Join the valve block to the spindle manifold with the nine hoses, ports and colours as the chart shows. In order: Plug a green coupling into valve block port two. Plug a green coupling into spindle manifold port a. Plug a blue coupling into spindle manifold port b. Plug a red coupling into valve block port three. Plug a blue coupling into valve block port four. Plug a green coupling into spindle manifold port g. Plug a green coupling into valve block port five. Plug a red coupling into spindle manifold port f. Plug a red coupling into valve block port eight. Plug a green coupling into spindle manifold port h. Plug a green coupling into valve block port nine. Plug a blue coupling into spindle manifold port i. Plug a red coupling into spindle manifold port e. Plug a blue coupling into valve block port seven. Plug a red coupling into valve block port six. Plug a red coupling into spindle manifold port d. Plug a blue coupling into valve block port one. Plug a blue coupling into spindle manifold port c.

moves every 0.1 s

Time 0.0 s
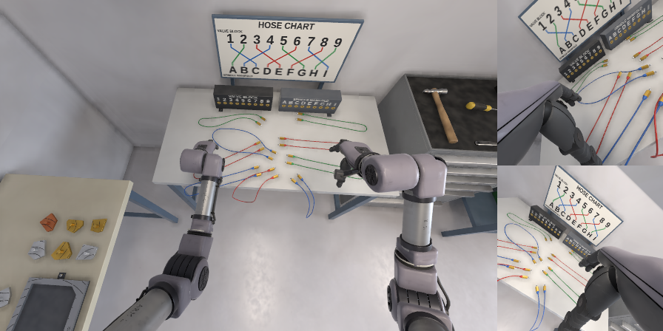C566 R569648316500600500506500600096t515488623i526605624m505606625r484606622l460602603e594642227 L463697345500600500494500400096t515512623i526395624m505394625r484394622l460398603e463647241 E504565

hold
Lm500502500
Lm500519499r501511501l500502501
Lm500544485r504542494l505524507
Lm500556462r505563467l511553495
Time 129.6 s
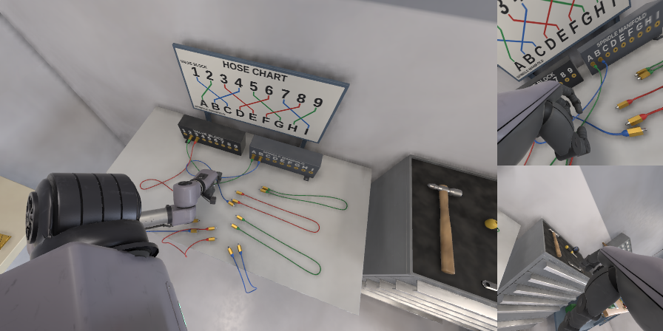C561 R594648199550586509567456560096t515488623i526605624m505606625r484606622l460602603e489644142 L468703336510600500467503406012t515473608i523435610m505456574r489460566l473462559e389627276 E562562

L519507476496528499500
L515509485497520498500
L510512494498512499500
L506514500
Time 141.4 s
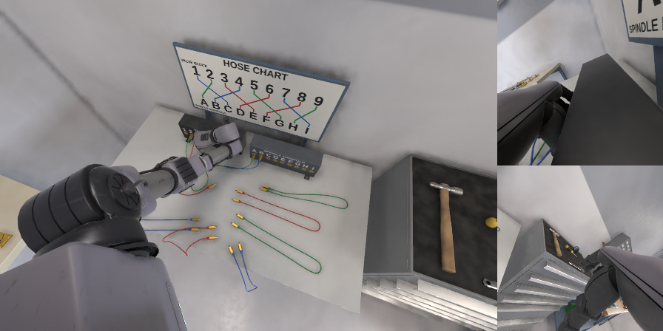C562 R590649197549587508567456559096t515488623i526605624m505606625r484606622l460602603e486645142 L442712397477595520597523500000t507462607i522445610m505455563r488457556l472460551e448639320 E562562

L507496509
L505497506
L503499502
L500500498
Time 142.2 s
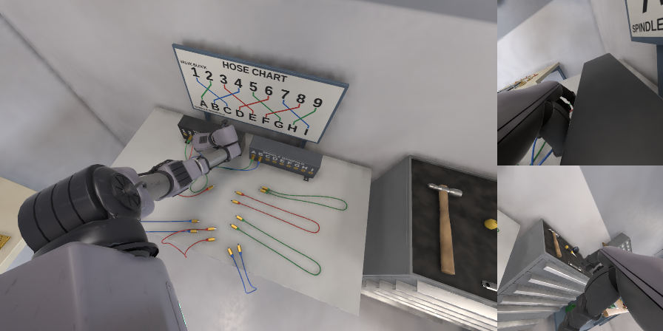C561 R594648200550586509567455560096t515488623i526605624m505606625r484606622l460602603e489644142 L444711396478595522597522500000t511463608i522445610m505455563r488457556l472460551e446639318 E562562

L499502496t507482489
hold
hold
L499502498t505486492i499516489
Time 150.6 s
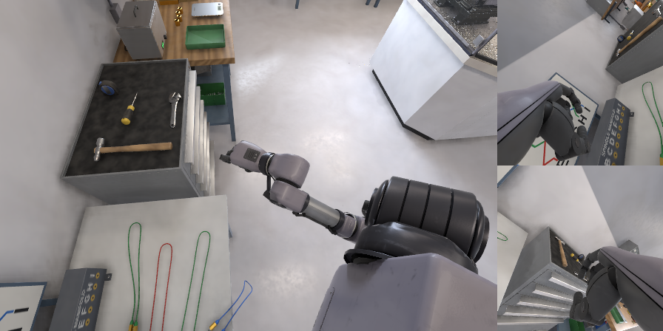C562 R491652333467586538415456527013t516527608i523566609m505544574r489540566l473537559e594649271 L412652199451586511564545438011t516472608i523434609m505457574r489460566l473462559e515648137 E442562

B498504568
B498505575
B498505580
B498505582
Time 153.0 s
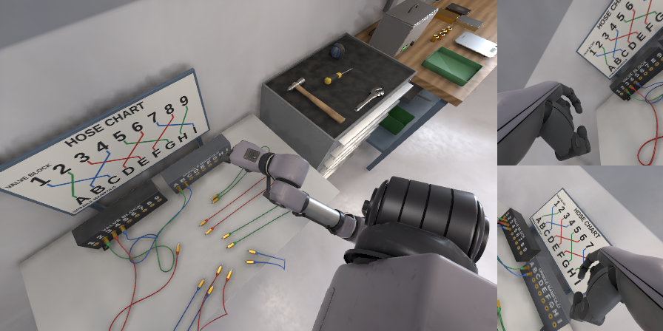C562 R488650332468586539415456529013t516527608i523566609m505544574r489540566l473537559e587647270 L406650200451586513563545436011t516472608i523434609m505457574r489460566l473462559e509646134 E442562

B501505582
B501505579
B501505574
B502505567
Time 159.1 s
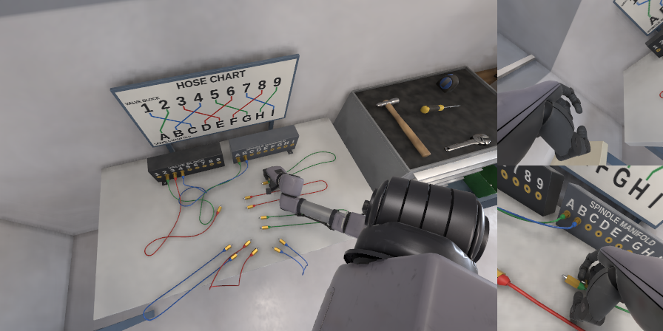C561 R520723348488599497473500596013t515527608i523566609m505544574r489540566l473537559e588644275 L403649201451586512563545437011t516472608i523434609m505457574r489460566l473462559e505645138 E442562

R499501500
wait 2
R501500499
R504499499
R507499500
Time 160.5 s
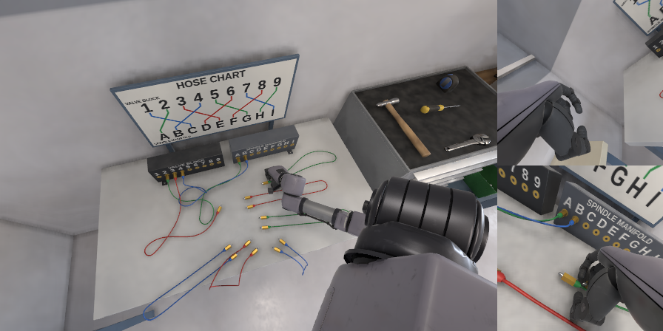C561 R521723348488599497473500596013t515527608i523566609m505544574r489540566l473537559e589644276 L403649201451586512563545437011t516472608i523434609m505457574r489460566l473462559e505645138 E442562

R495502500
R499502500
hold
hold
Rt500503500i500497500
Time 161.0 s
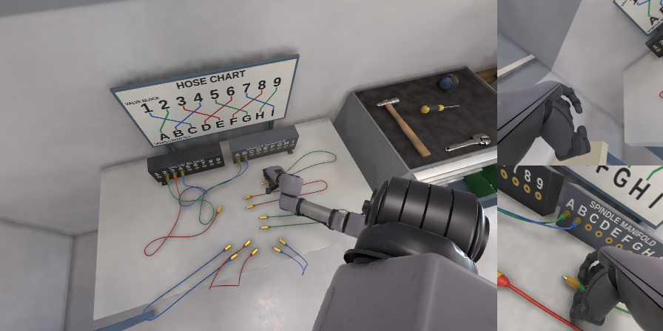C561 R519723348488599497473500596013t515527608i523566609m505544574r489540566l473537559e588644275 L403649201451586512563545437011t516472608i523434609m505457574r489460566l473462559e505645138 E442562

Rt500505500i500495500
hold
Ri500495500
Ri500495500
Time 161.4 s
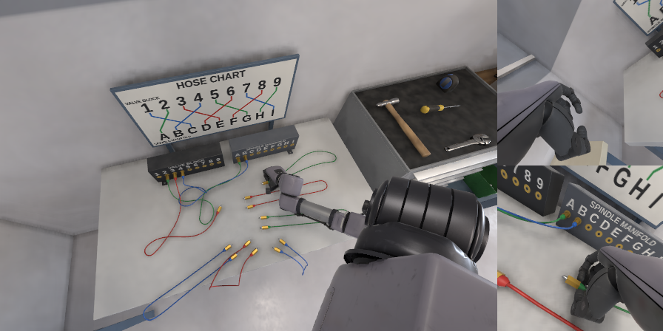C561 R519723348488599497473500596005t516532608i522560609m505544574r489540566l473537559e588644275 L403649201451586512563545437011t516472608i523434609m505457574r489460566l473462559e505645138 E442562

hold
Rt500502500i500495500
Rt500501499i500498498m500500499r500500499
Rt501505498i500495497m500500497r500500497l500500498
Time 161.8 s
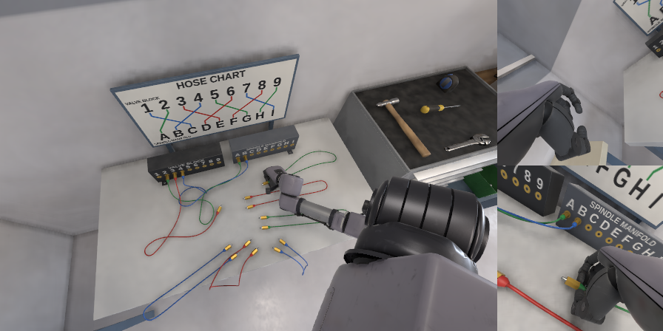C561 R519723348488599497473500596003t516532608i522557609m505544574r489540566l473537559e588644275 L403649201451586512563545437011t516472608i523434609m505457574r489460566l473462559e505645138 E442562

Rt501509496i499493495
Rt501505498i500496498m500500497r500500497l500500497
Rt500503500i500498500m500500497r500500497
R500499500m500500497r500500497l500500498
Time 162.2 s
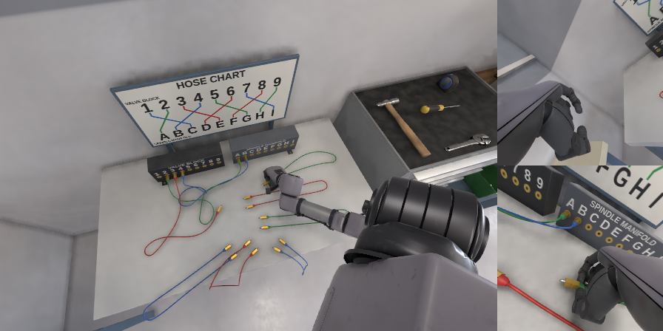C561 R519723348488599497473500596001t515534607i522555608m505544570r489540562l473537556e588644275 L403649201451586512563545437011t516472608i523434609m505457574r489460566l473462559e505645138 E442562

R500498500m500500497r500500497l500500498
R500495500i500497499m500500497r500500497l500500498
R499489500t501504499i500495499m500500497l500501498
R501483501i500495498m500500497r500501498l500501498
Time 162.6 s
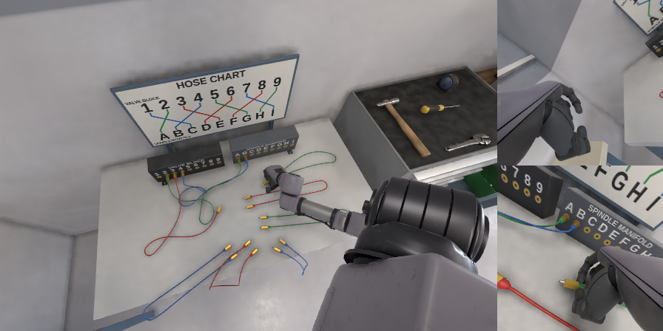C561 R519720348488599497474500596001t515534608i522555610m505544566r489540559l473538554e589644276 L403649201451586512563545437011t516472608i523434609m505457574r489460566l473462559e505645138 E442562

R504479504t501505498m500500497
R510476510
R516475517m500501499r500501499l500501499
R518478518
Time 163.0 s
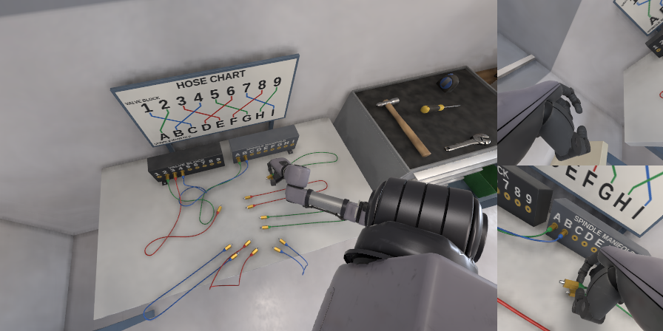C561 R524711353488599497473500596001t515534608i522555609m505545564r488542557l473539552e597638282 L403649201451586512563545437011t516472608i523434609m505457574r489460566l473462559e505645138 E442562

R514484515
R509491509
hold
hold
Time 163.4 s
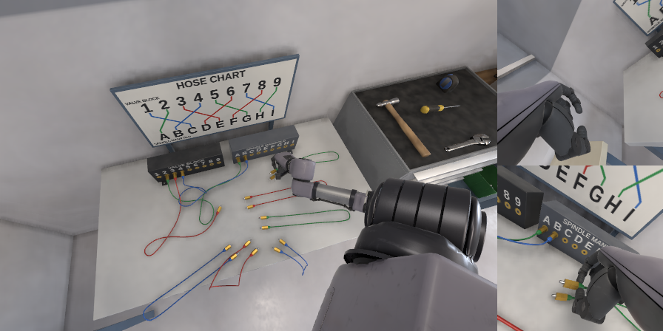C561 R527707356488599497473500596001t515534608i522555609m505545564r488542557l472539552e602633288 L403649201451586512563545437011t516472608i523434609m505457574r489460566l473462559e505645138 E442562

hold
R501500500499504500500t502506498i500494497r500501499l500501499
R503499499498509501500t502507497m500500499
R505499498497516502500
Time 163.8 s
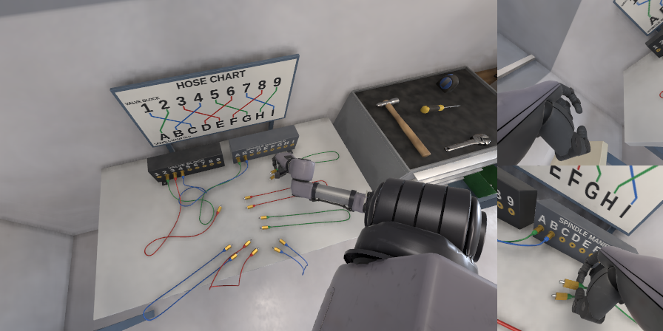C561 R528707356487599496482502598001t515534608i522555609m505545563r488543556l472540551e602633288 L403649201451586512563545437011t516472608i523434609m505457574r489460566l473462559e505645138 E442562

R507500497496522502500
R508500496495528502500
R509500495494532502500t501508497i499493496
R511500495493535502500t501509496i499492495
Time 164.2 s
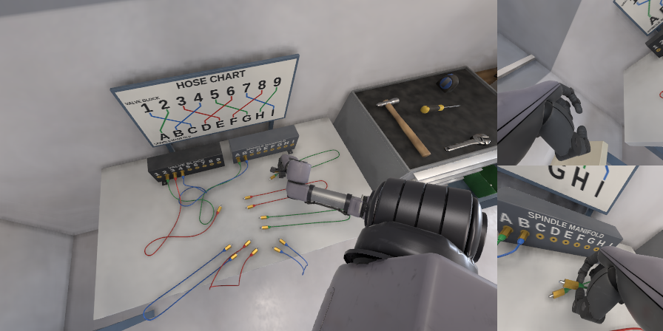C561 R531707354482598495516508598000t515534608i522555609m505545563r488543556l472540551e600636285 L403649201451586512563545437011t516472608i523434609m505457574r489460566l473462559e505645138 E442562

R511500495492537502500t502510496i499490495
R511500495492537503500t503511495i499489494
R511500495492537503500t503513494i499488493
R512500495493536502500t504514493i499487491
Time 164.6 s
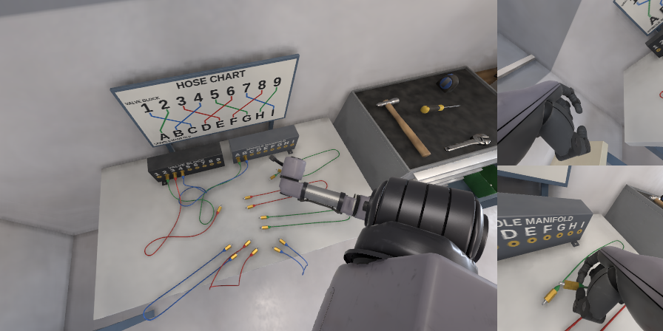C561 R536707352474597496567521571000t514535608i521554610m505545563r488543556l472540551e596638286 L403649201451586512563545437011t516472608i523434609m505457574r489460566l473462559e505645138 E442562

R510500495493534502500
R510500495493534502500
R510499496492533502500i499488492
R510499496492534502500
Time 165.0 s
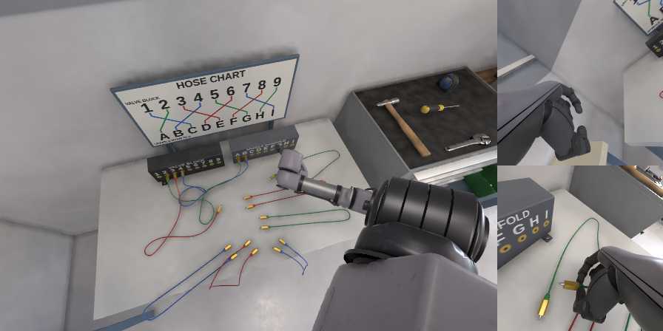C561 R540707350470595500591529530000t514535608i521554609m505545563r488543556l472540551e594638291 L403649201451586512563545437011t516472608i523434609m505457574r489460566l473462559e505645138 E442562

R509500498493533502500
R506502503494527502500
R502502508496518501500
R499503512497510501500
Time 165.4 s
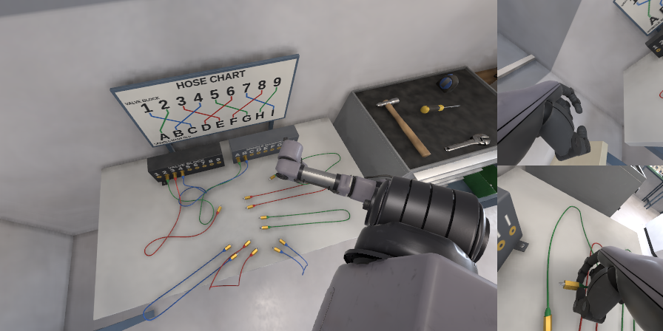C561 R542708352468595504595532495000t514535607i521554609m505545563r488543556l472540551e594635298 L403649201451586512563545437011t516472608i523434609m505457574r489460566l473462559e505645138 E442562

R497503513t504509496i500491495
R498502511499501500500t503506498i499494497r500500499
R498501507
R499501503
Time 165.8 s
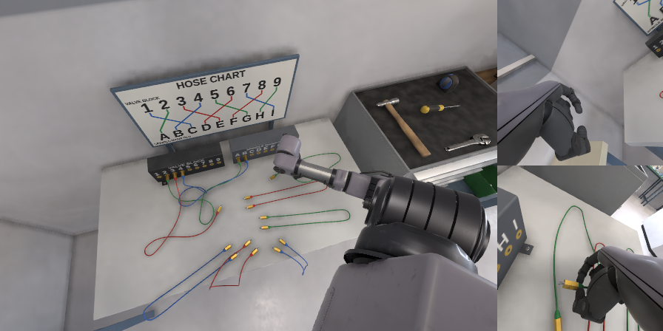C561 R541709356468595504594532493000t515535608i522554610m505545563r488543555l472540551e591635302 L403649201451586512563545437011t516472608i523434609m505457574r489460566l473462559e505645138 E442562

hold
hold
hold
R499501503
R498503508
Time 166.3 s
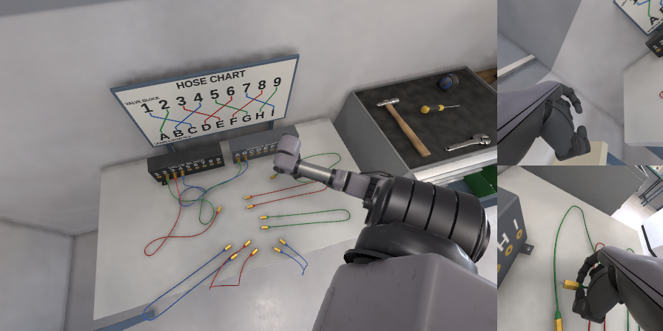C561 R541709356468595504594532493000t515535608i522554610m505545563r488543555l472540551e590635302 L403649201451586512563545437011t516472608i523434609m505457574r489460566l473462559e505645138 E442562

R495505515500501500500
R494506520
R493506524
R493506526501501500500
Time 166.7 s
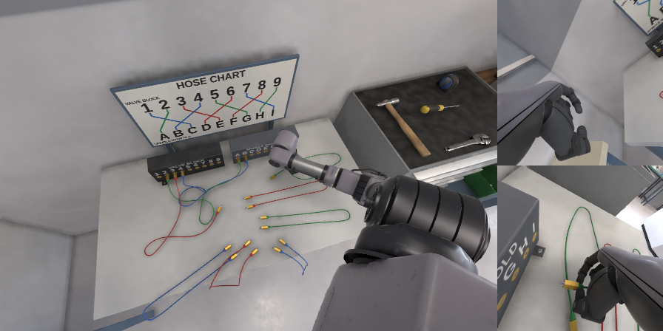C561 R539711362468595504594532492000t515535608i522554610m505545563r488543555l472540551e583637305 L403649201451586512563545437011t516472608i523434609m505457574r489460566l473462559e505645138 E442562

R494504523t503508496i499492495
R495502518t503510495i499491494r500500501
R497501512t503511495i499490493
R498500508t503507497i500494496
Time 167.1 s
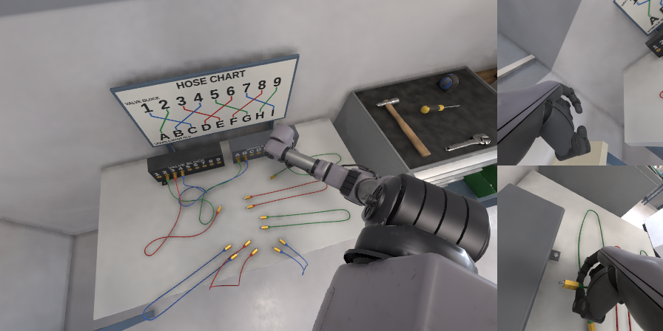C561 R537712371468595504594532491000t515535608i522554610m505545563r488543556l472540551e576638308 L403649201451586512563545437011t516472608i523434609m505457574r489460566l473462559e505645138 E442562

R499500504
hold
hold
hold
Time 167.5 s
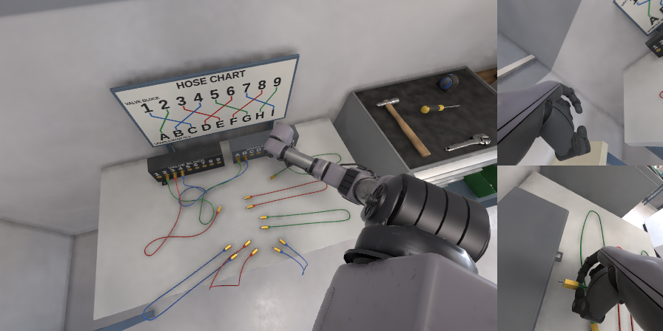C561 R536713373468595505594532491000t515535608i522555610m505545563r488543556l472540551e575638309 L403649201451586512563545437011t516472608i523434609m505457574r489460566l473462559e505645138 E442562

R499500502
R498500504501499500500
R497499507
R497499508501499500500
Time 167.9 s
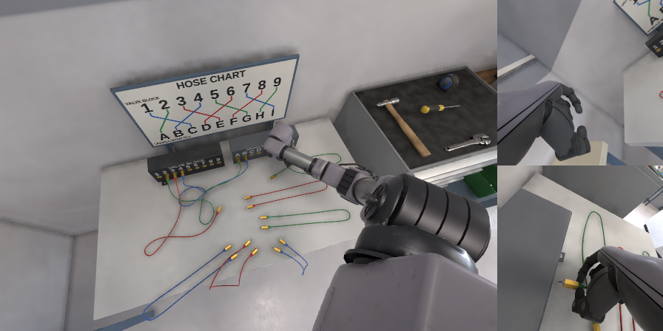C561 R536713374468595505594532493000t515535608i522555610m505545563r488543556l472540551e574638309 L403649201451586512563545437011t516472608i523434609m505457574r489460566l473462559e505645138 E442562

R497499510
R497499510
R496499509
R496498509
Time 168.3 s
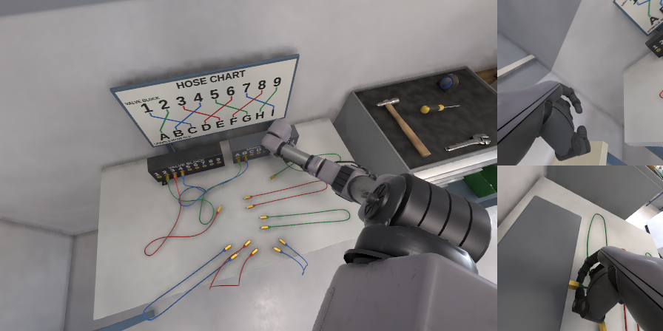C561 R534712378468595505594532493000t515535608i522555610m505545563r488543556l472540551e571638311 L403649201451586512563545437011t516472608i523434609m505457574r489460566l473462559e505645138 E442562

R497498508i500493496
R497497508t503508496i499491495
Rt503509496i499490494
R498497506t504511495i499489493
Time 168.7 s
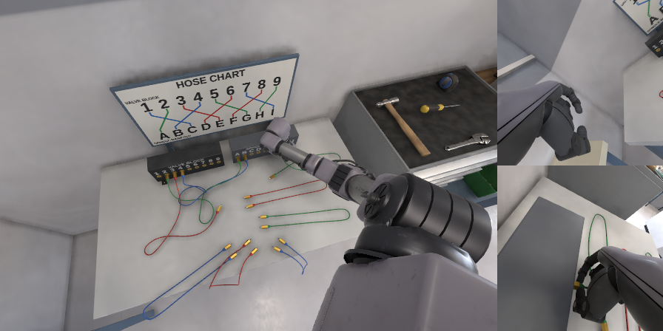C561 R534712379468595505594532493000t514535608i522555610m505545563r488543556l472540551e569638312 L403649201451586512563544437011t516472608i523434609m505457574r489460566l473462559e505645138 E442562

R498497506t504512495i499487492
Rt504513494i499486491
Rt505515492i499484489
R497497507t506518490i499481486
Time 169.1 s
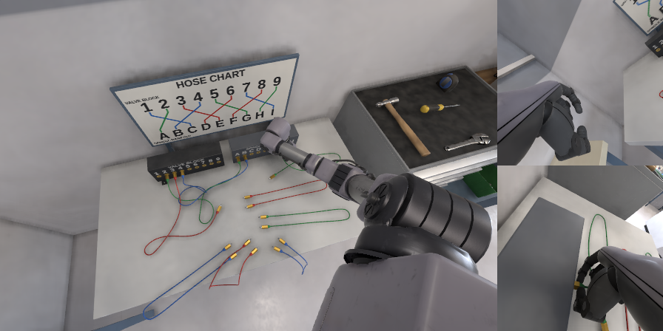C561 R534712379468595505594532493000t514537607i522555610m505545563r488543556l472540551e569638312 L403649201451586512563544437011t516472608i523434609m505457574r489460566l473462559e505645138 E442562

R496497508t506519489i499480485
R495496511
R493495514
R492494517
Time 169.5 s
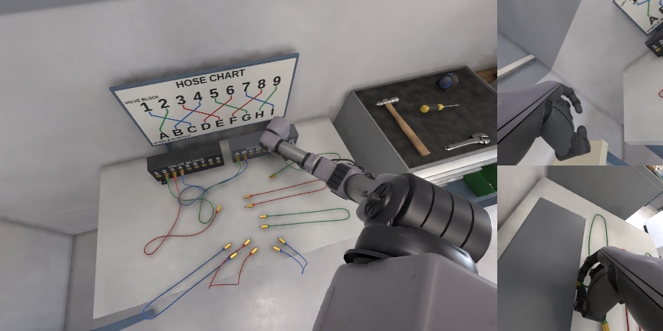C561 R534712380468595504594532492000t513537607i522555610m505545563r488543556l472540551e567638313 L404649201451587512563544437011t516472608i523434609m505457574r489460566l473462559e505645138 E442562

R491493518t505518490i498480486
R492494516
R492494517
hold
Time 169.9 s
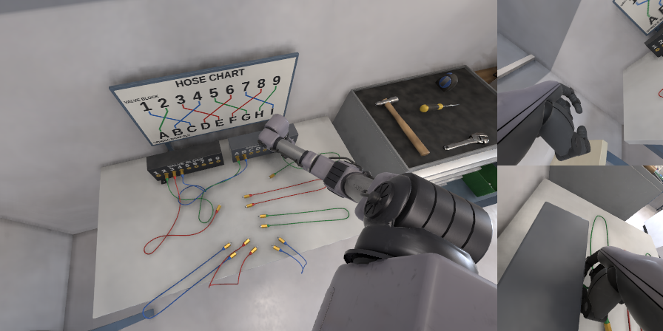C563 R538713384469595504595532493000t509538607i522555610m505545563r488543556l472540551e571639317 L410650201451587511564544437011t516472608i523434609m505457574r489460566l473462559e512646140 E442562

R492495512
hold
hold
R494496509
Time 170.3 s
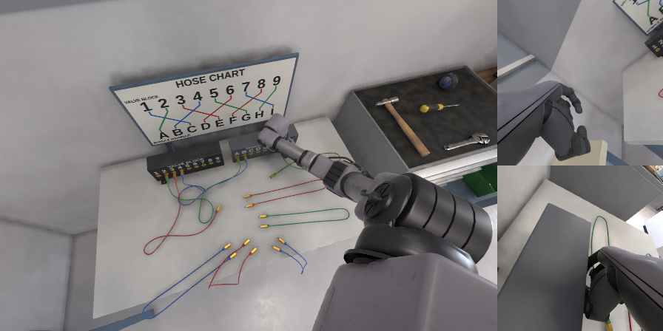C563 R538713384469595504595531493000t508539607i522555610m505545563r488543556l472540551e570639317 L410650201451587511564544437011t516472608i523434609m505457574r489460566l473462559e512646140 E442562

R495497507
R497499502
R499501497
R500503495
